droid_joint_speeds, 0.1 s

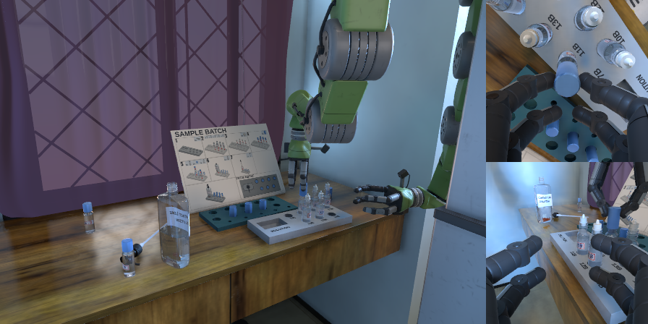R joints 52 -14 22 36 124 -145 7, 295 -124 851, 35 94 0, 94 -35 0, 46, tips 18 -31 146, 18 31 146, -18 31 146, -18 -31 147. L joints -28 2 24 72 139 121 123, 451 2 871, 0 -1 -100, -72 69 0, 19, tips 19 17 147, 18 -18 147, -18 -12 145, -18 14 145. Torso joints 834. Base. Camera -347 646 1206, 85 -47 -25, -48 -88 1

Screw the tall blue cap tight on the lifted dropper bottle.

[0.01, -0.01, 0.01, 0.00, 0.00, -0.01, 0.01, 0.64, 0.000, 0.000, 0.000, 0.000, 0.000, 0.000, 0.000, 0.000, 0.000, 0.000, 0.000, 0.000, -0.07, 0.05, 0.12, -0.23, 0.06, -0.09, -2.02, 0.97, 0.001, -0.008, -0.011, 0.000, 0.009, -0.009, 0.000, 0.000, 0.000, 0.000, 0.000, 0.000, 0.000, 0.000, 0.000, 0.00]
